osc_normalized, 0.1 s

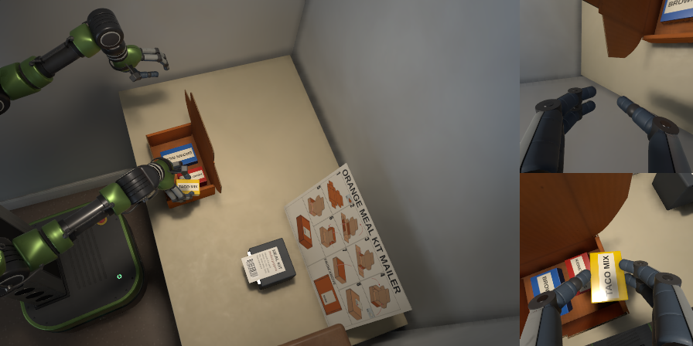R 502 -104 900, 50 -18 -85, -33 -94 0, 40, tips 0 -29 145, 12 26 146, -12 31 147. L 544 233 1033, 72 -4 -70, -70 3 -72, 29, tips 0 24 145, 12 -23 147, -12 -23 147. Base. Camera 406 -577 2106, 24 33 -91, 91 -40 10

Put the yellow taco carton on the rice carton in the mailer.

[0.017, 0.143, 0.006, 0.002, 0.000, 0.075, 0.60, 0.000, 0.000, 0.000, 0.000, 0.000, 0.000, 0.000, 0.000, 0.000, 0.000, 0.000, 0.000, 0.000, 0.000, 0.000, 0.53, 0.000, 0.000, 0.000, 0.000, 0.000, 0.000, 0.000, 0.000, 0.000, 0.000, 0.000, 0.000]
